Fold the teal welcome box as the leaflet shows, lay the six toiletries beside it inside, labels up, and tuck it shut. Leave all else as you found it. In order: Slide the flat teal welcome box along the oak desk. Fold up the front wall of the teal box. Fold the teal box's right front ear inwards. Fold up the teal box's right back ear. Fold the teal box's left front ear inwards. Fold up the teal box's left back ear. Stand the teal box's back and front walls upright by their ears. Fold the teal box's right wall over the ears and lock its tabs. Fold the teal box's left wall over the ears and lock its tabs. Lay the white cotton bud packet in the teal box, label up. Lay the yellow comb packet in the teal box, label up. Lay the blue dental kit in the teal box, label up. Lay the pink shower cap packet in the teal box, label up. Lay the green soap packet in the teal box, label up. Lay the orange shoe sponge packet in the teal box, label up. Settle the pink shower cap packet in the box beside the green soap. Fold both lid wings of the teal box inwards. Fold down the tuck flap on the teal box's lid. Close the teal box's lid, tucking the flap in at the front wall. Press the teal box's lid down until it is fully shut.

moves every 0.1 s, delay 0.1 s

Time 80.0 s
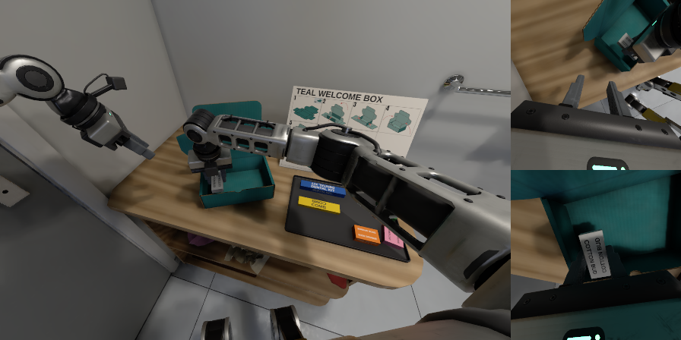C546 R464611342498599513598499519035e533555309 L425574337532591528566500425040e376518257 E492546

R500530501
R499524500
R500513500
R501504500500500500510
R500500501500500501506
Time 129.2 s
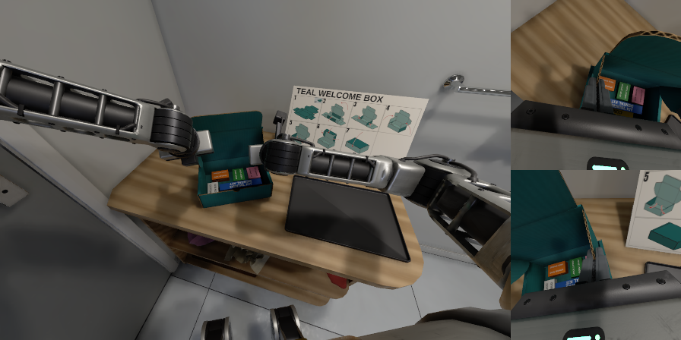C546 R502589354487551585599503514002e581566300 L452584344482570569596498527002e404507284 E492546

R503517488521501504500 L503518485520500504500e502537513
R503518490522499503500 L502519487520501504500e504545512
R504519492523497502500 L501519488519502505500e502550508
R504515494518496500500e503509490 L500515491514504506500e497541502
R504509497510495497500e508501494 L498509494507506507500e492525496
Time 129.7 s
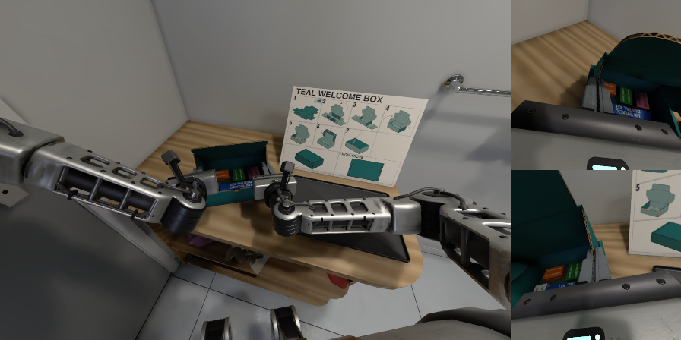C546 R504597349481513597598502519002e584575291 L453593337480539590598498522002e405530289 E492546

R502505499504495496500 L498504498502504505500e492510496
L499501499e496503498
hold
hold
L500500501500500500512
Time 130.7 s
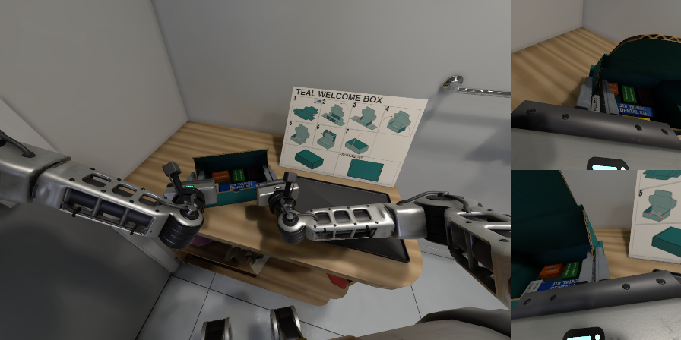C546 R504599349477510597597498523002e586575290 L453594336482536592598502518014e403534288 E492546

L502492479499500500506e491510494
L486488483493500499500e476492484
L464486497484501499509e456466466
L463481505478506502500
L477475506477514506509e464460456
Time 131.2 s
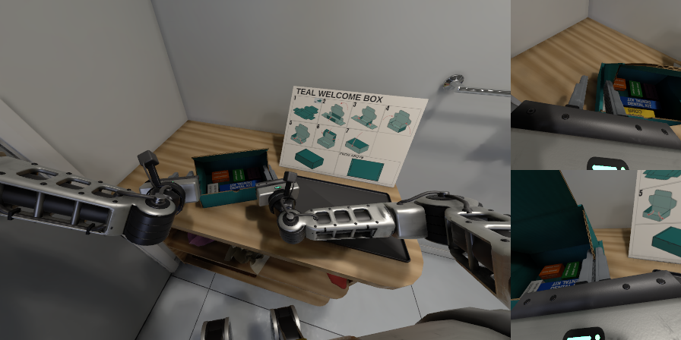C546 R504598349477509597597498523002e586574291 L442586331485555582599506513029e387523275 E492546

R501501501 L491470505478519509500e478465465
L499470504480522511509
L503471504482523512500
L504471504482523512509
L505472504482524512500
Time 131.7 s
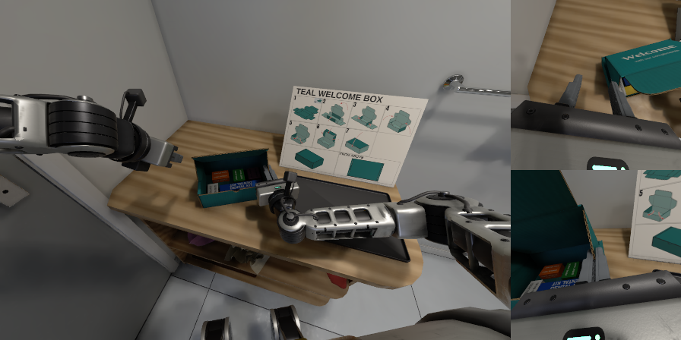C546 R504598349477510597597497523002e586575291 L441568334502582557590524463056e383504263 E492546

L508474504483524512507
L514480507484524512500
L521485512485525513506
L532494518486527513500
L541502523488528512505
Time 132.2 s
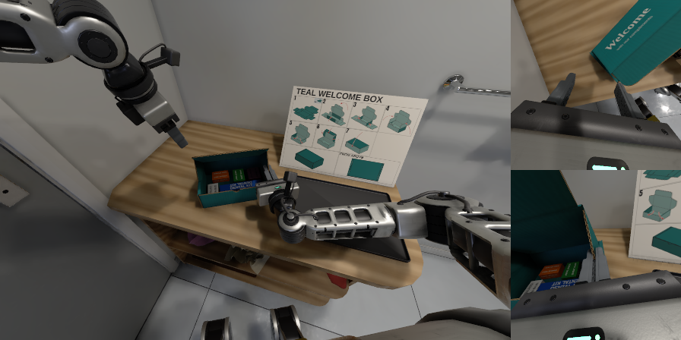C546 R504598349477510597597497523002e586574291 L453560341501596530555524420074e397497274 E492546

L546507525489527511500e555506540
L546509525490526510500e559509535
L536513511494520507500
L520519493497511504500
R500501500 L508520485
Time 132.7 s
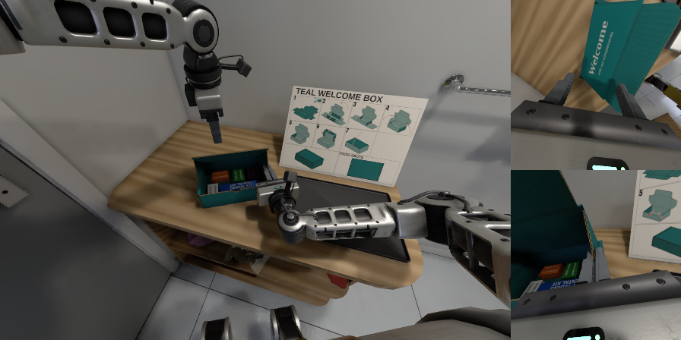C546 R504598349477510597597498523002e586574291 L471568346496599516520517403074e420502289 E492546

L504518485498501500496
L502517487497500499500
L501519490497500499500
L501522493497500499500
L500524497497500500496
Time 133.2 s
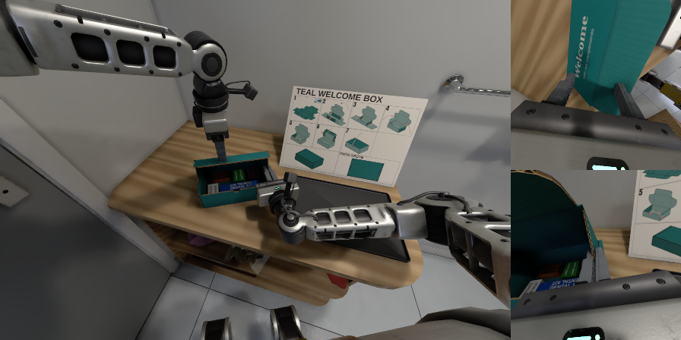C546 R504599349477510597597497523002e586575290 L473577340498599511520511403066e418506290 E492546

L499525501497500500500e504511505
L498524506497500500484
L497521508500499500500
L496518511505499501481
L496513512513500503500
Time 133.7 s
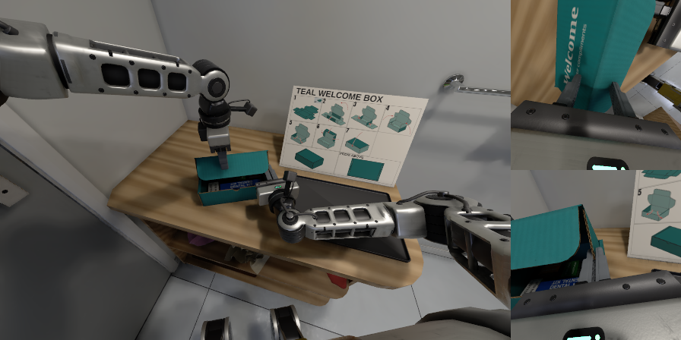C546 R504599349479510597598497522003e586575291 L472585343498599510520510403035e420511293 E492546

L496512510519500504500
L497509508517499503497
L497505506509499502511e503494499
L498503502496500500500e502501501
L499501498485500497526e501510504
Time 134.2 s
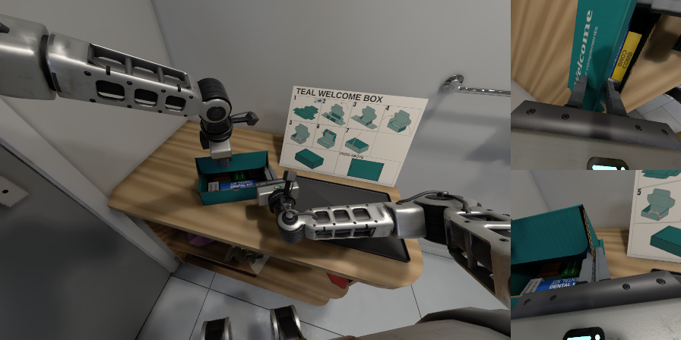C546 R504599349479511597598497522003e586575291 L472588345494596527519528406044e420508292 E492546

L500498495480499496500
L501496494479499496513
L502494494478500495500
L502495493478500495500
L501496495485500497500
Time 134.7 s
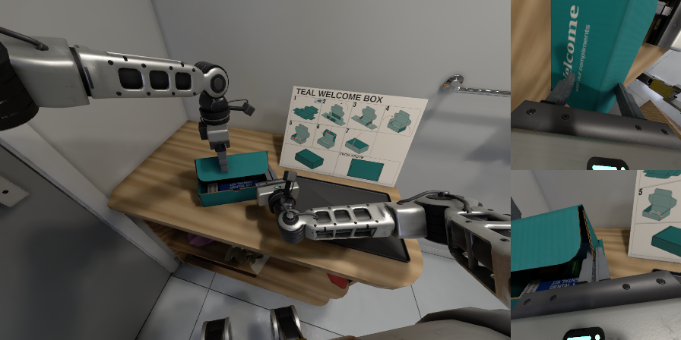C546 R504599349478511597597497523002e586574291 L472586341503599486520486403071e424517295 E492546

hold
hold
L500500500500500500500
hold
hold
R500500500500500500512
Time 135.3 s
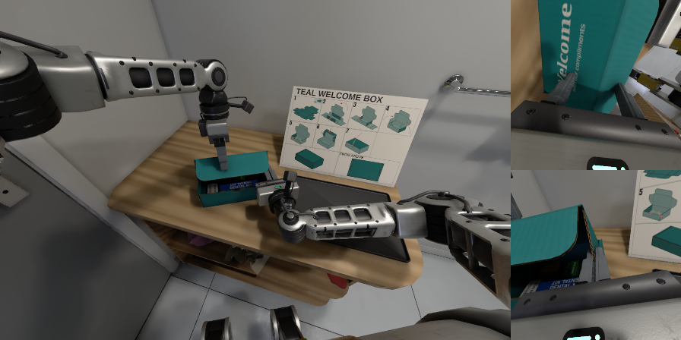C546 R504599349477511597597497523002e586574291 L472585341504598481520481404071e426518296 E492546

hold
R500500500
hold
R501500498
R504499487
R508497476499500500503
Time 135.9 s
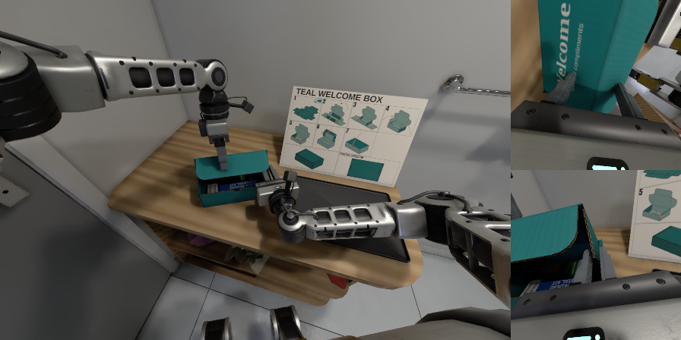C546 R505598346477511597597497523014e587575289 L472585341504598481520481404071e426518296 E492546

R522494480493500499500
R536492493486500497505e536472491 L500501500501500500500
R544491508480500496500e541457493 L500503499503500501500
R543491519475500496503e537450494 L500505498505500501500
R527493529474499497500 L500506497505500501500
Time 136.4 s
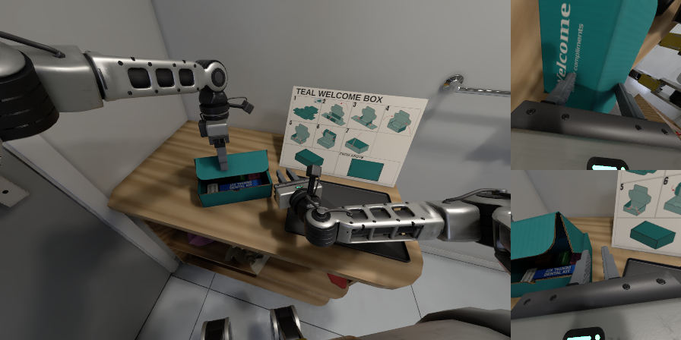C546 R524594345479540589597499523023e605558285 L472586340503599485520485403071e424517295 E492546

R508496537474498499500 L500506497504500501500
R499498541474497499503 L500506497504500501500
R496497542474497499500 L500506497504500501500e497494498
R494496541474497500507e474487529 L500505497504500501500
R491497537475497500500e468492529 L500505497504500501500
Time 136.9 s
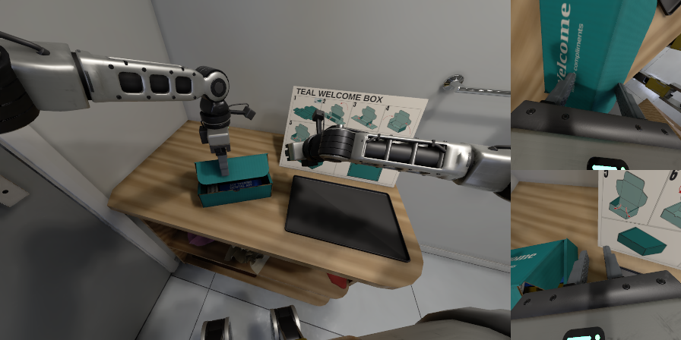C546 R525592366477574563596507526034e598546297 L473589339501600493520493402071e422515294 E492546

R489498532477497500500e461493530 L500505497503500501500
R483498528479498499520 L500504497503500500500
R466503519482498499500
R450507509485499498520
R444510501488500497500
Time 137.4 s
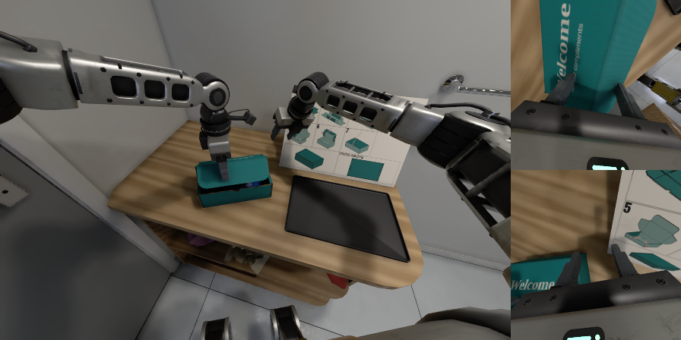C546 R512592380476593528595517526067e569543312 L473590338501600499520499402071e420514293 E492546

R444511496490500498517
R444513492492500498500
R448515490494501498509
R458520491495501499500
R471525492496500499500
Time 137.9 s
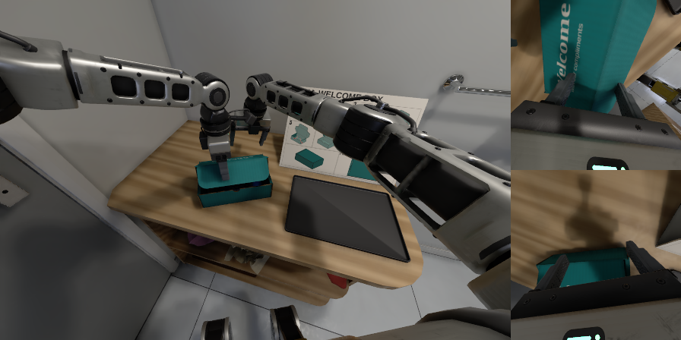C546 R480600376480597511596517523100e535543313 L473590338501600499520499402071e420514294 E492546

R487526493
R498522494
R503513492
R503504490e523504505 L500502501503500501489
R502500494 L500505503513500503500
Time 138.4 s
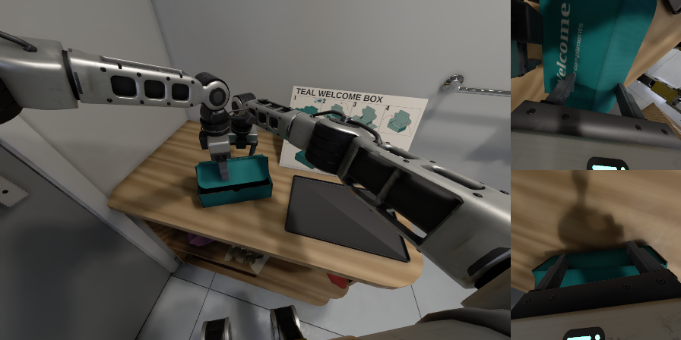C546 R477610372480598510596517523100e535548312 L473590338500600499520499402071e420513293 E492546

L499508505521500505490
L499507506523500505487
L499505506520500503500
L500503503511500501500e504491498
L499501502
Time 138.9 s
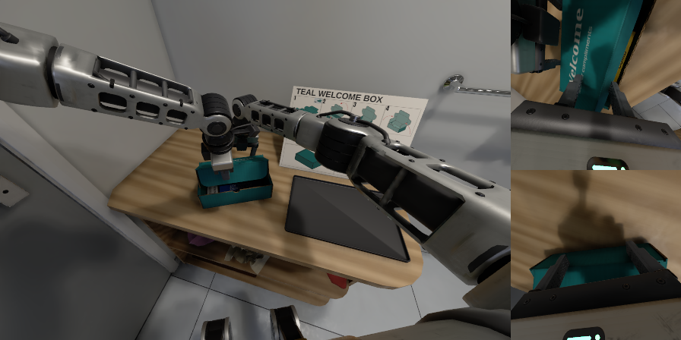C546 R478610371481598510596517523100e535548312 L473593340493594534519535408048e421506292 E492546

hold
hold
L500504499504500501500
L500509498508500502500
L501511497508500502500
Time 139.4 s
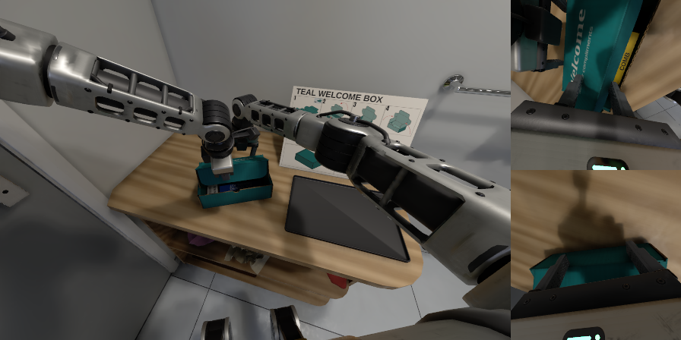C546 R477610371480598510596517523100e535548312 L473595339492591540518541411048e422506292 E492546

L501511496507500502500e503507503
L501511496506500501500
L501511496
L500509496493500499500
L501507495484500498500
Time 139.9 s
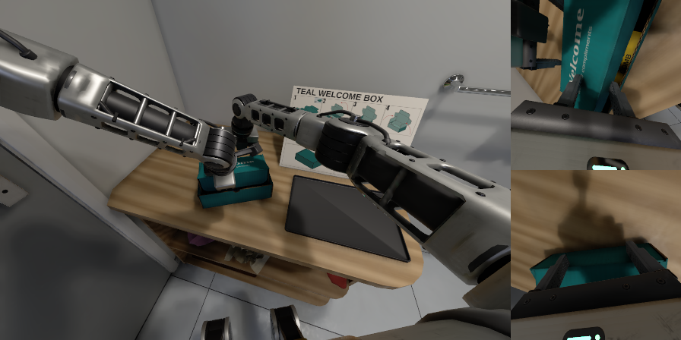C546 R477609371480598510596517523100e535548312 L473599337490588547518548414049e423508293 E492546

L501507492487500498500
L502508489494500498526
L502510490499500500500
L501512495502500501515
L501512497503500500500
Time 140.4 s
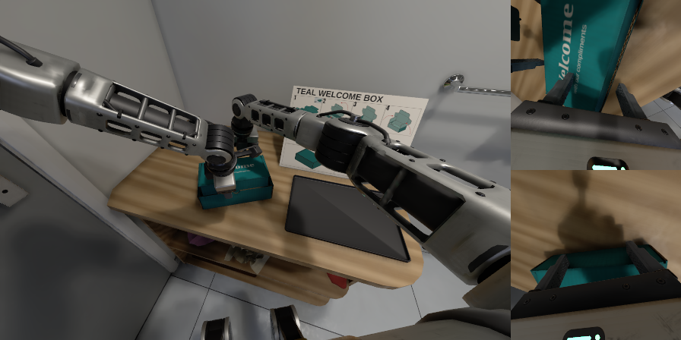C546 R477609371480598510596517523100e535548312 L474603333492593535519536409078e423511294 E492546

L501512497502500500500
L501510498
L501508498
L500507499
L500508499
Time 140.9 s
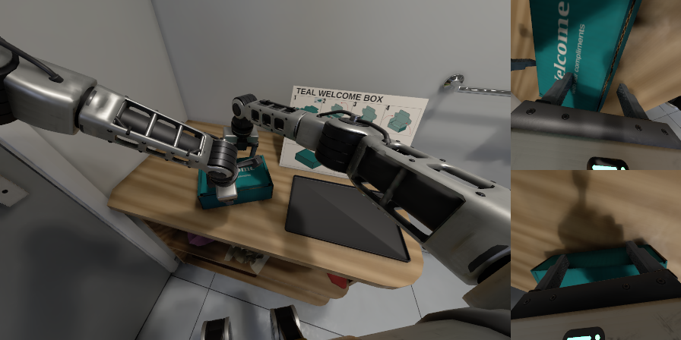C546 R477609371480598510596517523100e535548312 L474607333492592539519540410079e424513294 E492546

R500501500 L500508499
hold
hold
hold
R500501499 L500497498
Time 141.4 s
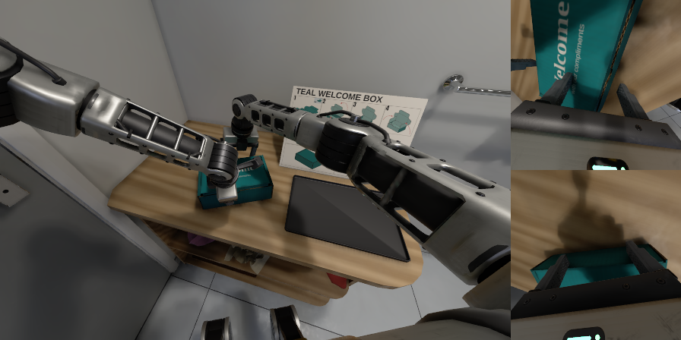C546 R477609371480598510596517523100e535548312 L474608333492591540519541411079e424514295 E492546

R500501498 L499488499
R500500497 L496482505
R500499496 L494482510498500499500
L495489511
L497497508499499500500
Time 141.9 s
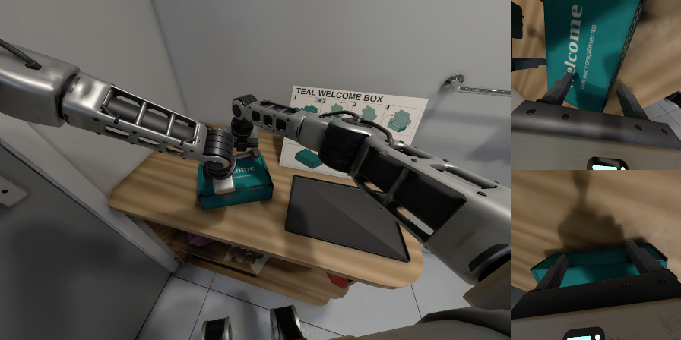C546 R477609370480598510596517523100e538548312 L472601335493592537519538410078e420510292 E492546

L498500507499500501503
L499500506
L499500505
hold
L499497503
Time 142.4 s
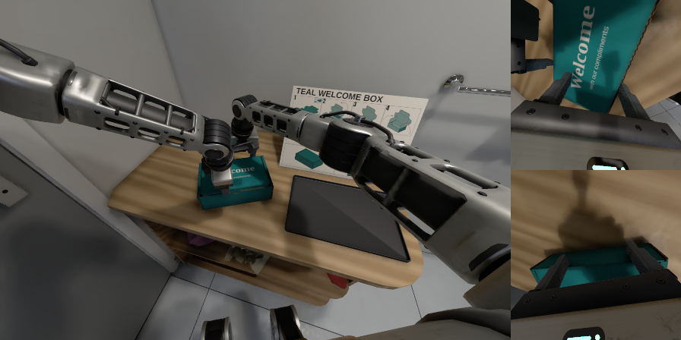C546 R478609370480598510596517522100e538548312 L472600337492593536519536409082e420511293 E492546

L499494503
L500492503
L500492504501499500497
L500494503
L500496502
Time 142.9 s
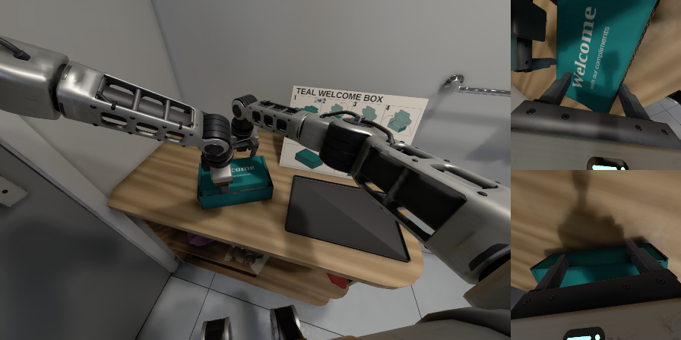C546 R478609370480598510596517522100e538548312 L471598338492593535519536409082e420509292 E492546

L501493494502500500500
L502489487
L502492489
hold
hold
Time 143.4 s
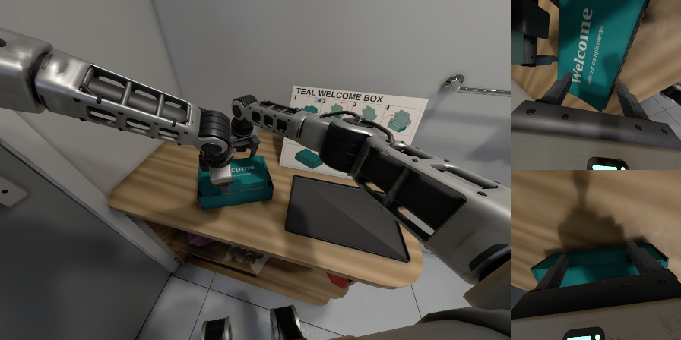C546 R477609370480598510596517523100e538548312 L472594334492593537519538409079e419506291 E492546

hold
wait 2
R499482507 L481491490e481489489
R502465514501500500483 L460483480e462482477
R520465515504500501500 L448487480e452487471
R543476514506500501466 L447496485500499499492e446506470
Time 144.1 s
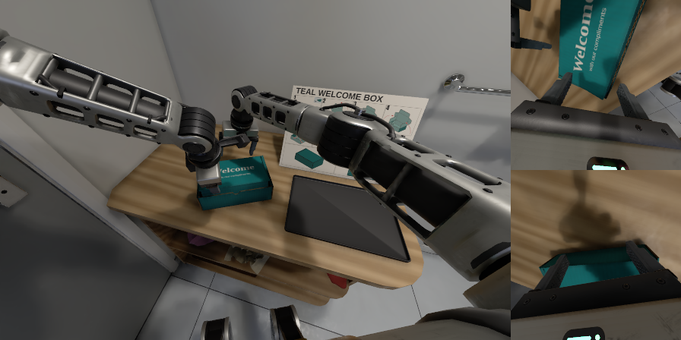C546 R479600373480597511596517523085e540543314 L461590329492593537519538409079e406502283 E492546

R557483512507500502500 L457502490501491493500e447520470
R558487508508500502479 L468505493502482487481e455528472
R559491502508500502500 L481506497504477484500
R558494495509500503480 L491507501504475482488
R549500482511502506500 L496507502504474481500
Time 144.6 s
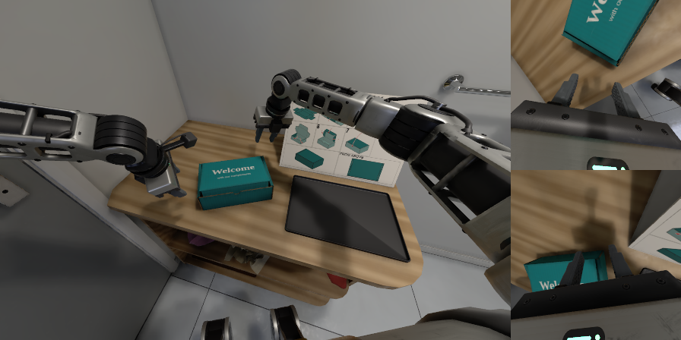C546 R513592377476593527595517526023e576543310 L443592325502591541556533424048e384514269 E492546

R536507469512505509489 L498506502505474481489
R517514458513507512500e557510459 L499506502505475481500
R502518451513507515488 L500506503504475481489
R494521448512507516500 L499507503504474481500
R491521451510507515500 L499507503505474481489
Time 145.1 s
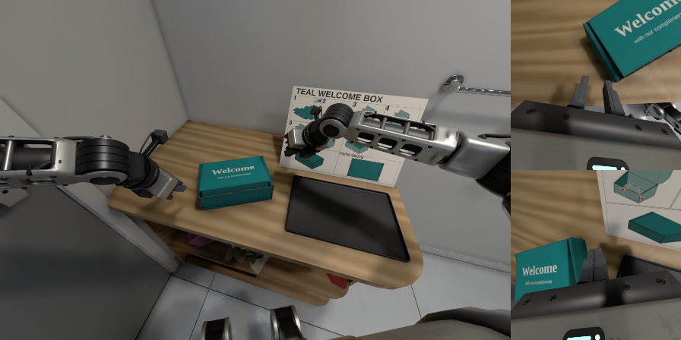C546 R522598357462578550593531521000e605550289 L442595326511585551590513459026e377524262 E492546

R487523466507504511500 L500507503505475481500
R484526482503502506500 L500508503504475481492e496518496
R482528492501501502500 L500511504504474481500
R484526496 L502513504504475482495
R490516498 L505520503503482487500
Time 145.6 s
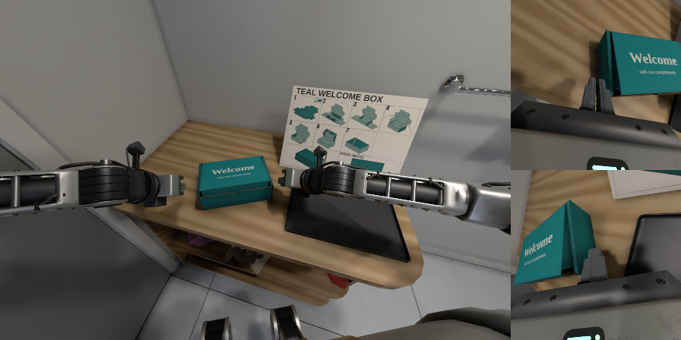C546 R514612343455567559589542519000e603562284 L442600328511576564598480507000e376536260 E492546

L508526503502489492500
L510530502501495496500
R500500500 L510528502e511517511
R498500500 L508517501e508508509
R496500499 L507505501
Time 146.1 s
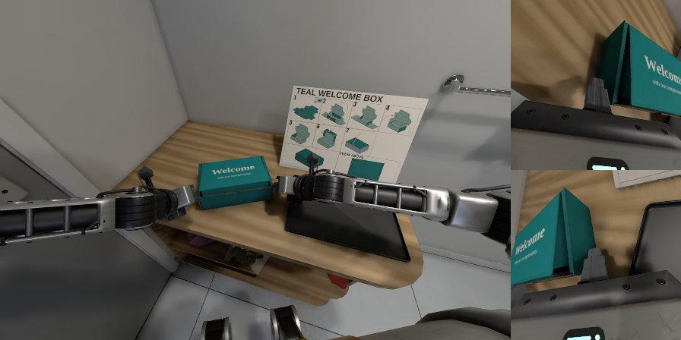C546 R512615343455567559589542519000e602564284 L447614329510573567593469520000e381546265 E492546

R495500499 L505500501
R494499499499500500500 L505499501
R496494502494500499500 L503494503495500499500
R497488504489500498500 L501489505489500498500
R497485505486499497500 L500485507486500497500
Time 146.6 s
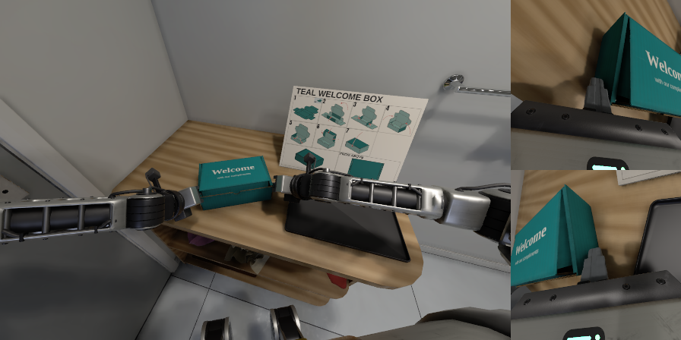C546 R511613343457572555589542516000e600562288 L448613330510577563593470522000e382543268 E492546

R496484506485499497500 L500484507484500496500
R496484508484500498500e488482520 L500483509484501496500
R496484509484500498500 L501484510485501496500
R496485508485499498500 L500485510486500496500
R496486508486499498500 L500486510486500497500e508487511
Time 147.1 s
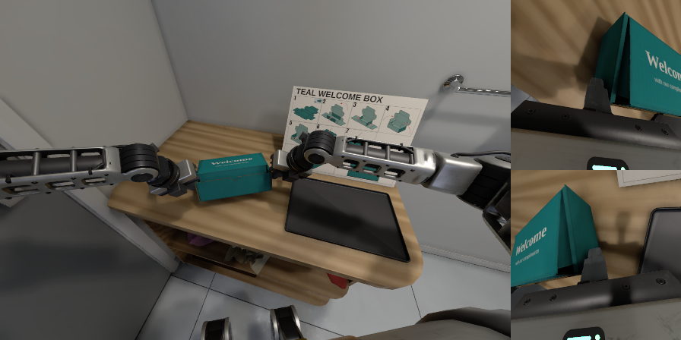C546 R510605348462587532592539504000e594553298 L447605335515591539591472531000e384533272 E492546

R496488509487500498500e491495509 L500488510487501497500e510489511
R496490509489500498500e483493514 L501490509489501497500
R496492507490499498500 L500492508491500497500
R496492506491499499500 L501492507492500497500
R497494504493500500500 L502494506494500498500
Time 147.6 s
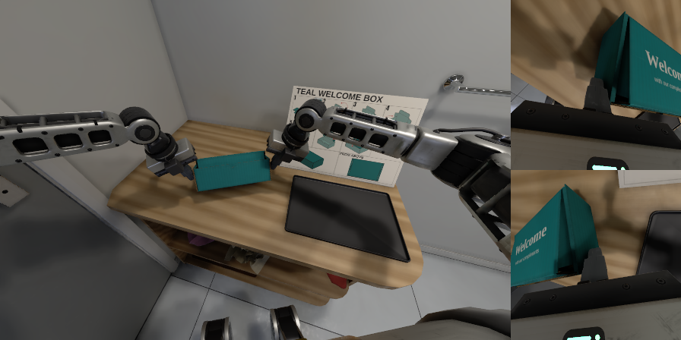C546 R509600352466593512594535496000e586550304 L446600339519596519590475537000e389530277 E492546

R497495503495500500500 L502495505496500498500
R497497502 L502497503497500498500
R497498501499500500500
R498499500500500501500
R498500498502500501500 L503500498502501500500
